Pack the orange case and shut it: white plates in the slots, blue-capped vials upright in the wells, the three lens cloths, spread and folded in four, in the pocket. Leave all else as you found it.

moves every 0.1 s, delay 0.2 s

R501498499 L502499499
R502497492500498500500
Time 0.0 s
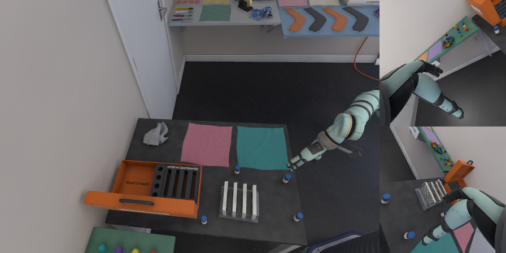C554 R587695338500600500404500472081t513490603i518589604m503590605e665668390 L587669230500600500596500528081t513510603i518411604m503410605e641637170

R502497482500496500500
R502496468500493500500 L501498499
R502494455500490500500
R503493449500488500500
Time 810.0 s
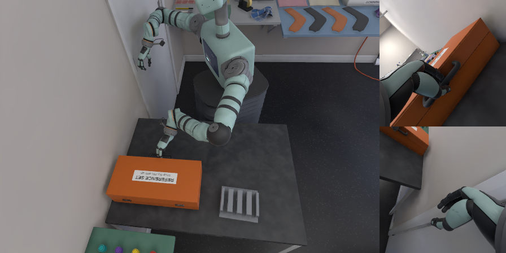C554 R419701503500600500433500426024t513521605i518557605m504558605e439674593 L444737376483593467537538585000t513464603i518452604m504459604e512677365

hold
Lt500494498
hold
hold
L501502502t500497499i500505499m500501500
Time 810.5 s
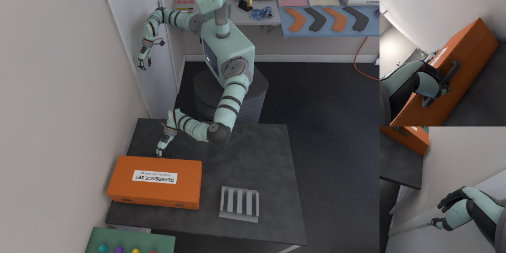C554 R419701503500600500433500426024t513521605i518557605m504558605e439674593 L444738376483593467538537585000t514463603i518453604m504459604e512677365

L501501503t500500499i500500501m500501500
L501499503t500501500i500499500m500499500
L501497503t500502500i500499499m500498499
L501497503t500503501i500499499m500497500
L501497503t500503500i500499499m500497500
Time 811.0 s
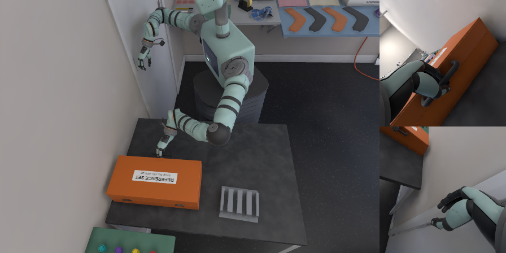C554 R419701503500600500433500426024t513521605i518557605m504558605e439674593 L444738377483593467538537585000t514464603i518450605m504458605e512677365

L501497502t499509501i500493500m500487501
L501497502t499509501i500492500m500485500
Lt499508501i500492500m499488500
Lt500505500i500497500m499496500
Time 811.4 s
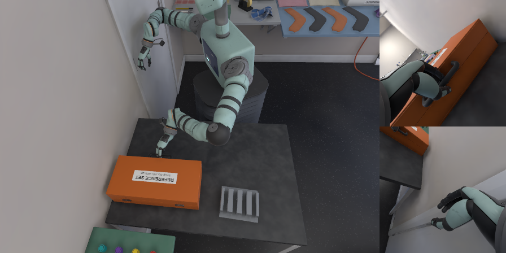C554 R419701503500600500433500426024t513521605i518557605m504558605e439674593 L444737377483593467538537585010t513470604i518445605m504450605e511677365

Lt500503500i500502500
Li500505501
L502499499m500500501
L502497499i500503500
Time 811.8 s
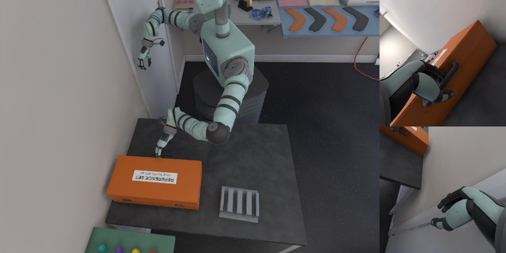C554 R419701503500600500433500426024t513521605i518557605m504558605e439674593 L444737378483593466538538585021t513476604i518441605m504444605e511677365

L502495499
L501492499
L501490499
L502489499
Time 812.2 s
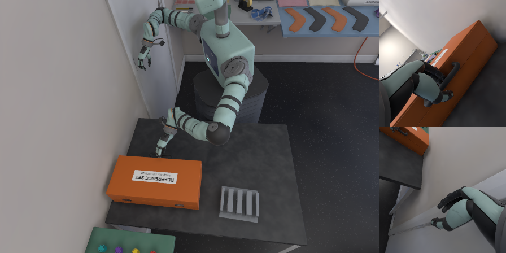C554 R419701503500600500433500426024t513521605i518557605m504558605e439674593 L444736377483593466538537585019t513476604i518444605m504446605e512676365

L502489500m499497500
L501489500
L501490501
L501491501m500501500
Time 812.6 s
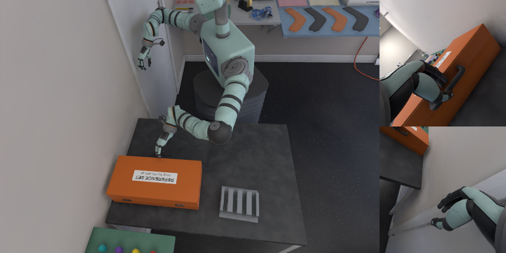C554 R419701503500600500433500426024t513521605i518557605m504558605e439674593 L445732377483593467538537585020t513476604i518444605m503444605e513674364

L501491501
L502493501
L501495501
hold
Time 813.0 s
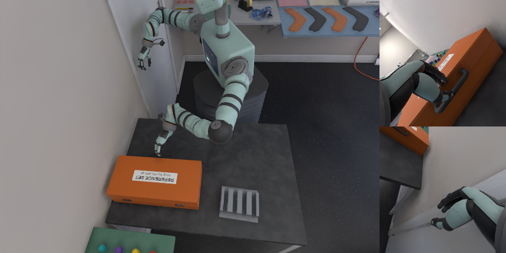C554 R419701503500600500433500426024t513521605i518557605m504558605e439674593 L445728377483593467538537585020t513476604i518444605m503444605e513672364

L501498500
hold
hold
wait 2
L501499500
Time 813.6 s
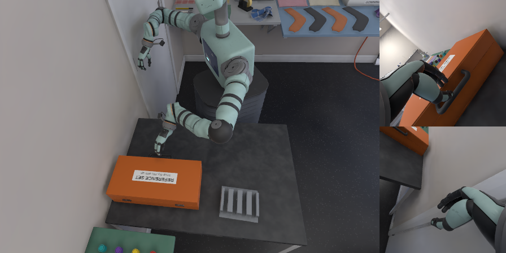C554 R419701503500600500433500426024t513521605i518557605m504558605e439674593 L445728377483593467538537585020t513476604i518444605m503444605e513672364

L501500500
L501500500
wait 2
R502499501i500501500m500501500 L502495502501501499500t500503500i500498500m500498500
R503499501t500494500i500507500m500506500 L504492504502502499500t500508500i500492500m500492500
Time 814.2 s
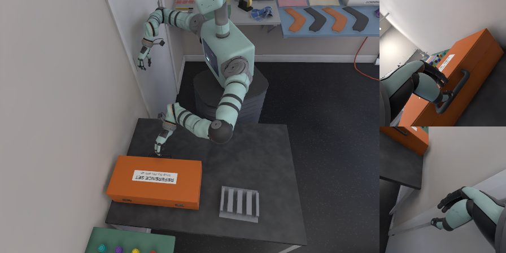C554 R419701503500600500433500426024t513521605i518557605m504558605e439674593 L445728377483593467538537585020t513476604i518444605m503444605e513672364

R504498501t500488500i500512500m500512500 L505488506503504498500t500513500i500487500m500487500e504488499
R506498501t500483500i500516500m500516500 L506485508504505497500t500517500i500483500m501484500
R506499502t500482500i500518500m500518500 L506483509505505497500t500519500i500482500m501482500
R506499502t500482500i500518500m500518500 L506484508505504497500t500516501i500482500m500482500
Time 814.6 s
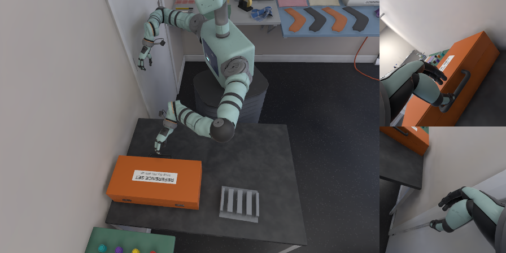C554 R420701503500600500433500426045t513511605i518568606m503568605e440673593 L446724380485595472544532584043t513488604i518432605m503433605e516667363

R505498502t500484498i500515498m500516499 L506484508505504497500t500517499i500487500m500483500
R505498501 L506484509505504497500i500492499
R505499501m500505500 L507485510505505496500i500496498
R505499502 L508485510504506497500
